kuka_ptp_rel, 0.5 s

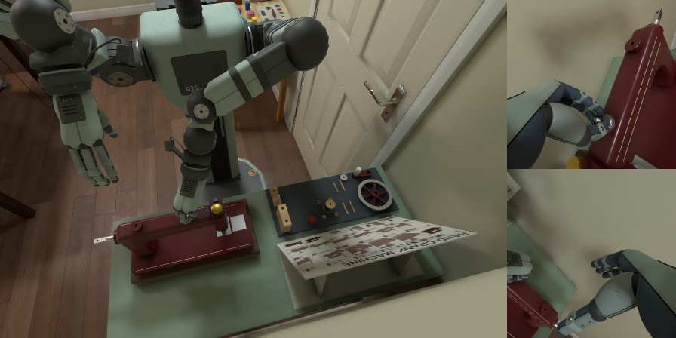R joints 161 38 65 111 78 -24 -21, 437 -186 478, 0 0 -100, 100 0 0, 81, tips 13 -10 103, 18 89 104, 3 90 105, -11 90 102. L joints 122 2 68 104 49 11 -15, 463 -103 243, 1 -5 -100, -86 50 -3, 11, tips 13 -27 104, 20 -49 105, 5 -52 105, -8 -36 48. Torso joints 782. Base. Camera 750 -7 849, -52 13 -85, 24 97 0

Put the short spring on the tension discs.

L: PTP_REL {A1 -0.32, A2 -0.11, A3 -0.28, A4 -0.05, A5 -0.24, A6 0.36, A7 -0.08}
L: GRIP(0.0)
L: SET_thumb({thumb_x -0.8, thumb_y 1.4, thumb_z 0.2})
L: SET_middle({middle_x 0.0, middle_y -1.0, middle_z 1.2})
